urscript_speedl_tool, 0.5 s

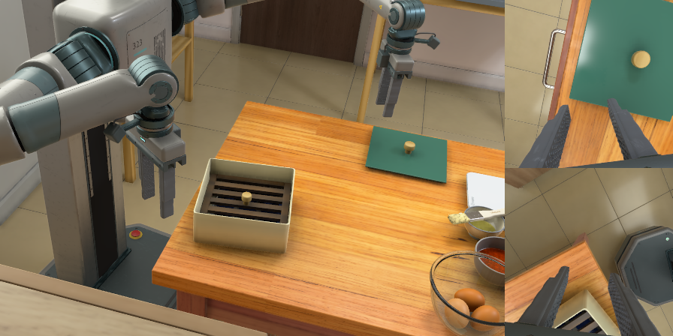R -129 757 911, 1 100 1, -62 0 78, 56. L 410 820 1433, -1 100 0, 13 0 -99, 53. Base. Camera 917, 4 59 81, 100 -7 0

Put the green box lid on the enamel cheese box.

speedl(in_tool([0.031, -0.001, -0.001, 0.00, 0.00, 0.00]), a=5) # right
rq_move(144) # right
speedl(in_tool([0.077, 0.150, 0.054, 0.00, 0.01, -0.16]), a=5) # left
rq_move(143) # left
set_base([0.000, 0.000, 0.000])
